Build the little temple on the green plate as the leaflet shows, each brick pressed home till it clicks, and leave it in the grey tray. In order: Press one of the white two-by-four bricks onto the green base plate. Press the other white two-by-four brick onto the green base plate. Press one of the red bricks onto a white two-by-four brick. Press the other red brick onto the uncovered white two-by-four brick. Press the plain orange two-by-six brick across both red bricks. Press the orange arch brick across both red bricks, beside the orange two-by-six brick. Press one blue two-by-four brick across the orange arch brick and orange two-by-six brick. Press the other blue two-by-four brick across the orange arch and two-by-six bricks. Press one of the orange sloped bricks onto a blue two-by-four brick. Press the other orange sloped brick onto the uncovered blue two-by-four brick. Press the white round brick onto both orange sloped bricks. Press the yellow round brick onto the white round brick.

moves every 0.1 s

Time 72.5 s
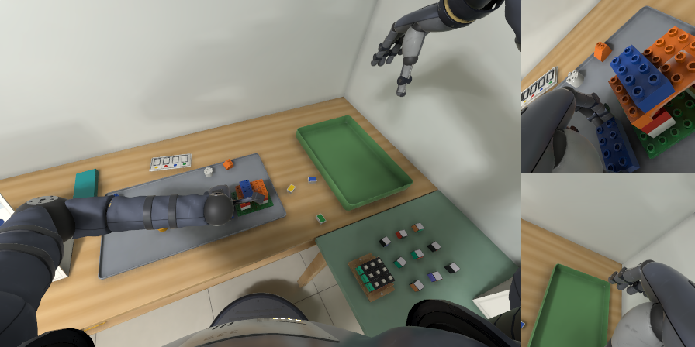C554 R564559357500600500493500600096t515488623i521606624m504606625r487607622l472604602e617557292 L469658331500600500527500404058t515491624i524418626m506418625r491460560l479460554e398592290

L503459502m500513497r500500497l500500498e498483509
L511453506500499500500e506484514
L520453510e517484520
L531460516500498500500r499499499l500499499e530487525
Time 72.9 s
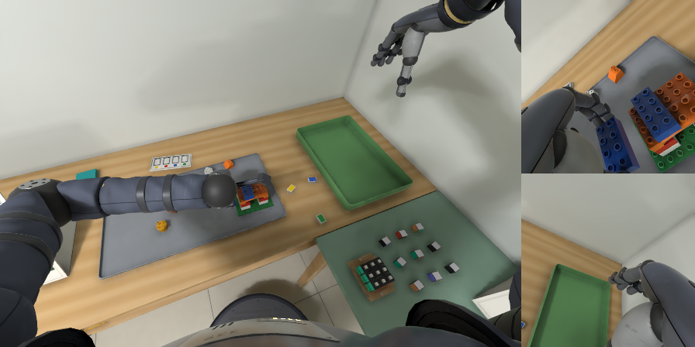C554 R564559357500600500493500600096t515488623i521606624m504606625r487607622l472604602e617557292 L474639334500600500528500404058t515491624i524418626m506418625r491460558l479460552e401586296

L538471520500497500500e539492525
L539492520e542499519
L535509518500498500500t501472495r500498499l500499499
L524516513
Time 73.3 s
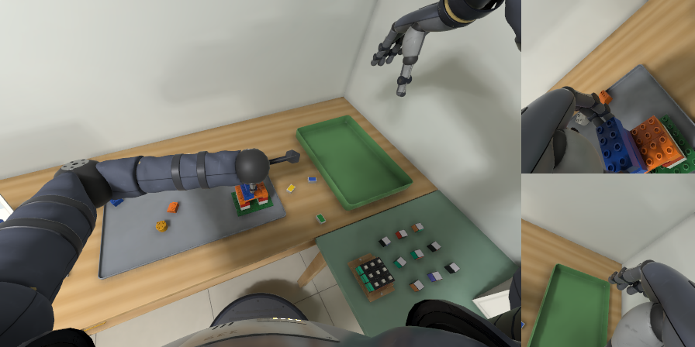C554 R564559357500600500493500600096t515488623i521606624m504606625r487607622l472604602e617557292 L490634342500600500532500405058t515491624i524418626m506418625r490459557l478459551e418584304

L514514507
L506508503
L501503501
hold
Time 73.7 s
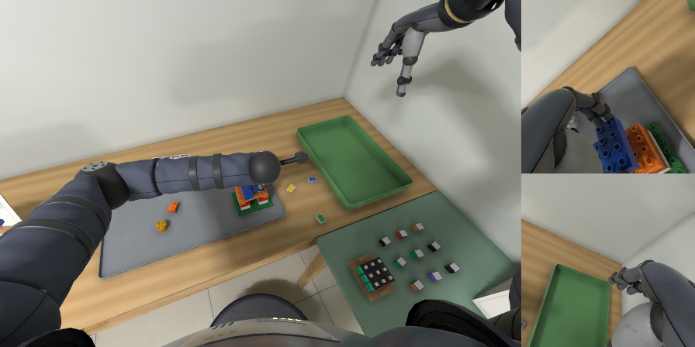C554 R564559357500600500493500600096t515488623i521606624m504606625r487607622l472604602e617557292 L494638344500600500532500405058t514491624i524418626m506418625r490458556l478458551e422586305

hold
L500508500501498499500
L499515499501498498500
L499515499
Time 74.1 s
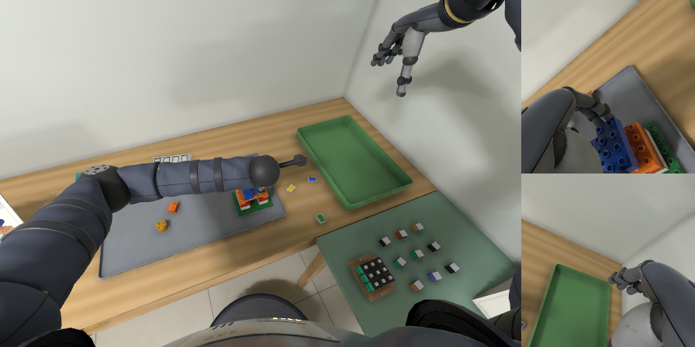C554 R564559357500600500493500600096t515488623i521606624m504606625r487607622l472604602e617557292 L494641344501600501534501406058t514491624i524418626m506418625r490458556l478458551e422588304

L498510499
L498506499
L499505499500499500500
hold
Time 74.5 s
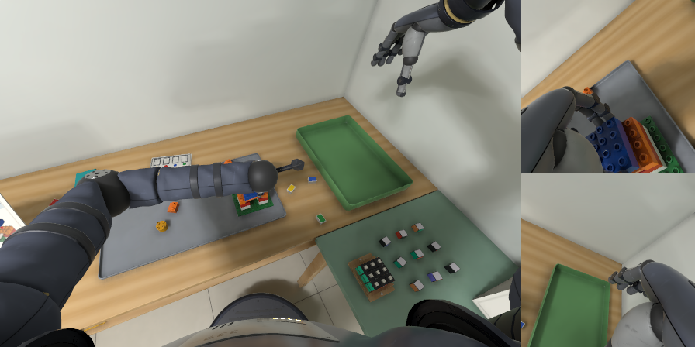C554 R564559357500600500493500600096t515488623i521606624m504606625r487607622l472604602e617557292 L493644344502600501534501406058t514491624i524418626m506418625r490458556l478458551e422590303

L500501500
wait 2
L500503500t504469495i498516498m499515497r500499499
L500506500t504468495i498517498
L500509500
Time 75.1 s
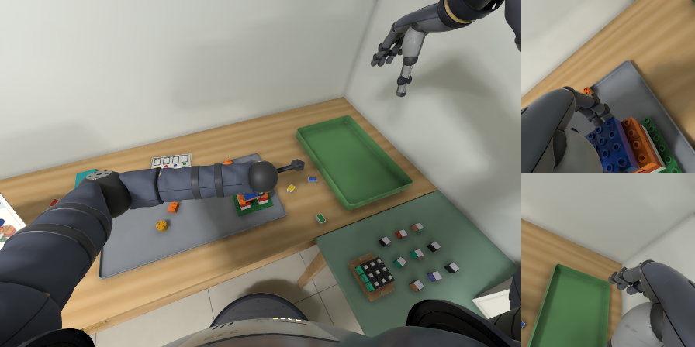C554 R564559357500600500493500600096t515488623i521606624m504606625r487607622l472604602e617557293 L493645345502600502535501406058t514491624i523418625m506418625r490457556l478458551e422591303

L499513500m500515497e501502499
L499516500
L499518500
hold
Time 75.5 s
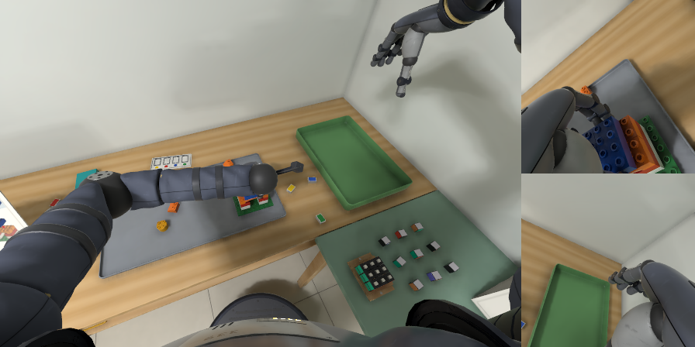C554 R564559357500600501493500600096t515488623i521606624m504606625r487607622l472604602e617557293 L493647345502600502535501406058t514491624i523419625m506418625r490457556l478458551e422591303

hold
L499512499
hold
L499511499t502475497i499512499m500511498
L499509499t501492500i500504500m500504500
L499506499t500501500i500499500m500499500
L499503499t500502500i500498500m500498500
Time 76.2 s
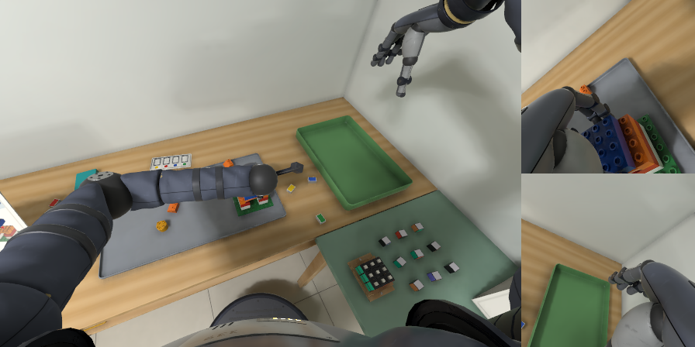C554 R564559357500600500493500600096t515488623i521606624m504606625r487607622l472604602e617557292 L493648344502600502535501406060t514492624i523417626m506417625r490457556l478458551e422591303

L500498499t500503500i500497500m500497500
L500495499t500504500i500496500m500496500
L500494500t501507500i500492500m500492500r500502504l500501504
L500492501t501505500m500494500l500501503
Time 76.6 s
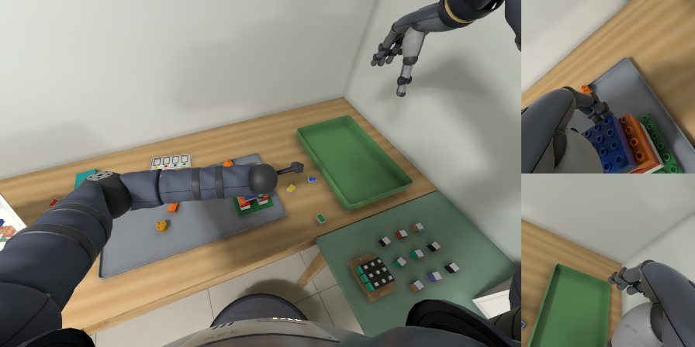C554 R564559357500600500493500600096t515488623i521606624m504606625r487607622l472604602e617557292 L493646344502600501535501406071t514497624i523412626m506412625r490458557l478459551e422591303

L500488501t501502500r500502507l501502505
L500484500l500500503
L500482499r500500504l500500503
L500488499t500499500r500500502l500500503e499492504
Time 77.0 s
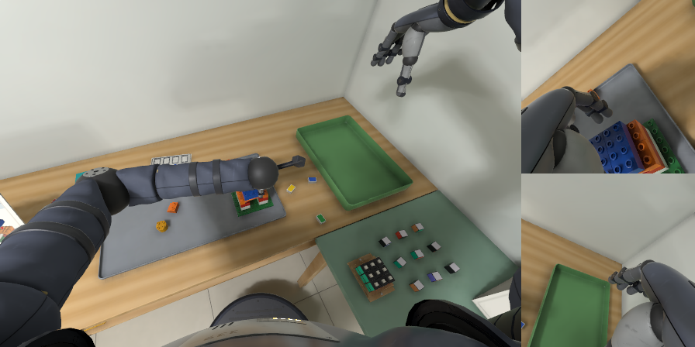C554 R564559357500600500493500600096t515488623i521606624m504606625r487607622l472604602e617557292 L493640344502600501535501406076t515499624i523408626m506408625r490460563l478460556e421589304

Lr500500502l500500502
Lr500500502
Ll501501501
L499499501t500495500i500504500m500504500
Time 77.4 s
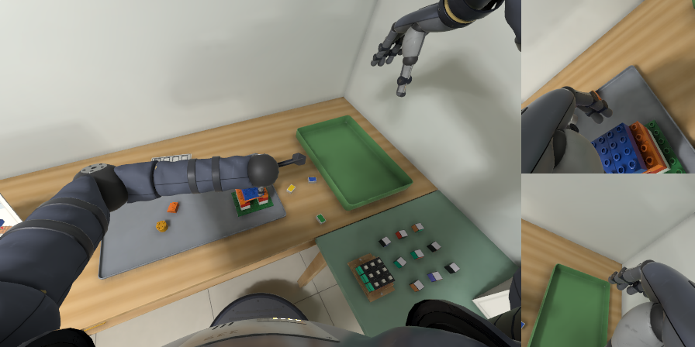C554 R564559357500600500493500600096t515488623i521606624m504606625r487607622l472604602e617557292 L493639344502600501535501406076t515499624i523408626m506408625r490459566l478460559e421587304

L495496506500499500500t500487500i500511500m500512500
L490493514500498500500t500487500i500511500m500512500
L480491526500496501500t500488500i500511500m500511500
L471493538500493501500t500497500i500501500m500501500
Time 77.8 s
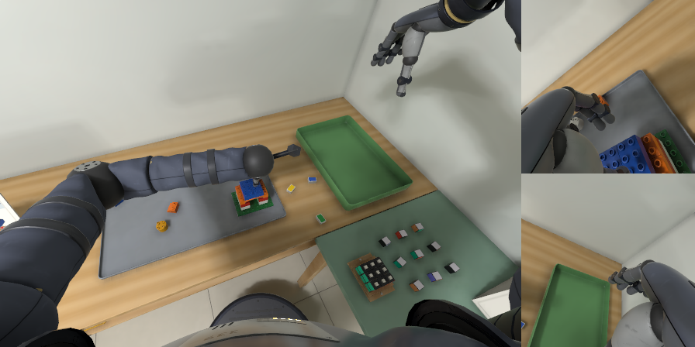C554 R564559357500600500493500600096t515488623i521606624m504606625r487607622l472604602e617557292 L488636350501600501538501407049t515485624i523420626m506421625r490460566l479461559e419585305

L464502548500491500500t501488498i500506499m500506499r500500498l500500498e491491501
L460514553499491500500t500501500i500501500m500500501r499500500l500500501e495494501
L462525551500491500500t501492499i500507499m500506499r500500499l500500499e502501501
L467533544500492500500t500503501i500501500m500500501r500500501l500500501
